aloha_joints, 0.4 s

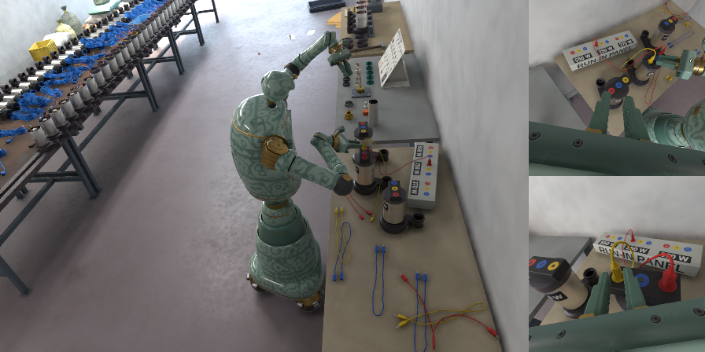R joints 70 21 -88 133 40 -120 121, 446 7 259, 88 26 -41, 29 -96 1, 20. L joints 95 77 -50 101 153 -106 10, 450 338 478, 37 -59 -72, -84 -54 1, 19. Torso joints 335. Base. Camera 232 -1660 1428, -13 78 -61, 99 3 -17
[1.660, 1.337, -0.873, 1.771, 2.663, -1.851, 0.181, 0.18, 1.218, 0.359, -1.528, 2.323, 0.699, -2.099, 2.110, 0.18, 0.335, 0.000, 0.000, 0.000]

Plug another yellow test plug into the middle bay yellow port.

[1.657, 1.338, -0.873, 1.773, 2.661, -1.848, 0.179, 0.18, 1.374, 0.518, -1.252, 2.357, 1.200, -2.014, 1.858, 0.18, 0.336, 0.000, 0.000, 0.000]
